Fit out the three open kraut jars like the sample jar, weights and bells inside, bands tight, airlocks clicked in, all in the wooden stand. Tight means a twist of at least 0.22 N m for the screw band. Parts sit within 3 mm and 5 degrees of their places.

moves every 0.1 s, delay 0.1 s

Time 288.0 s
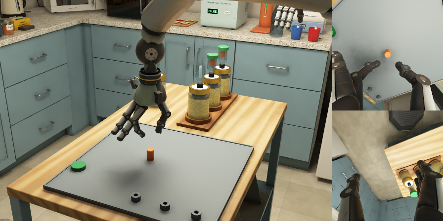C524 R616575621501600500432500426126t500425645i523574647m500574647r477574647e687480606 L488633505500600499587500550034t500527645i523399631m500475647r477397629e513519447

L501514498
L501506499
hold
hold
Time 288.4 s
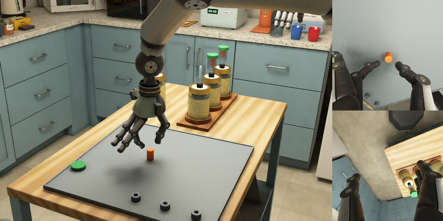C524 R616575621501600499432500426126t500425645i523574647m500574647r477574647e687480606 L488640504500600499586500552034t500527645i523399631m500475647r477397629e513523449

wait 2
L501499500
L501499501
L502499501
hold
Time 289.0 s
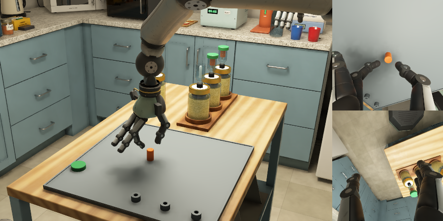C524 R616575621501600499432500426126t500425645i523574647m500574647r477574647e687480606 L488640505500600500586500551034t500527645i523399631m500475647r477397629e513523449

hold
hold
L501501499
L501504498500500499500
L501508499e500503508
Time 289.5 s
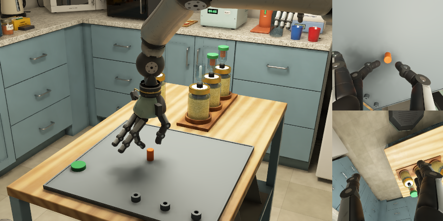C524 R616575621501600499432500426126t500425645i523574647m500574647r477574647e687480606 L488641505500600500586500551034t500527645i523399631m500475647r477397629e513523449

L500510499t500498500i500498498m500502500
L500509499t500495500m500505500
L501508500m500505500
L501505499t500495500m500505500
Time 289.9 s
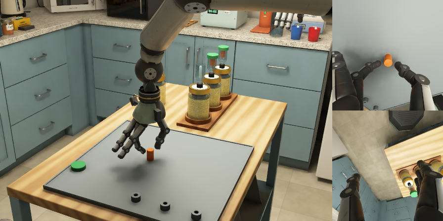C524 R616575621501600499432500426126t500425645i523574647m500574647r477574647e687480606 L488644504501600499586500552030t500525645i523400631m500477647r477397629e513525451

L501502499t500495500m500505500
Lt500495500m500505500
Lt500495500m500505500
Lt500499500m500501500
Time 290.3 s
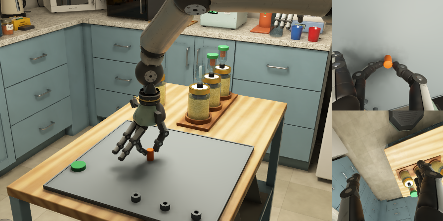C524 R616575621501600499432500426126t500425645i523574647m500574647r477574647e687480606 L488646504501600499586500552018t500519645i523400632m500483647r477397629e513526452

Lt500497499i500499499m500506498r500502502
Li500502501m500508497r500506505
Lt500495498i500503503m500509497r500506505
Li500503502m500508497r500506505
L501493499i500502501m500507498r500506505
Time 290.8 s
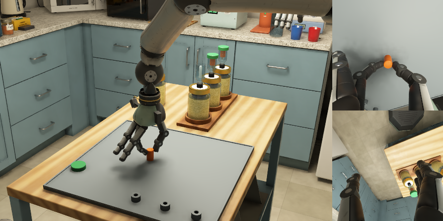C524 R616575621501600499432500426126t500425645i523574647m500574647r477574647e687480606 L488646504501600499586500552017t500519645i523404635m500484647r477402633e513526452

L501485500i500502501r500506505
L502473501501501500500i500505503r500503502
L503464502500502500500i500506504r500501500
L505455506500503500500i500506504r500499499
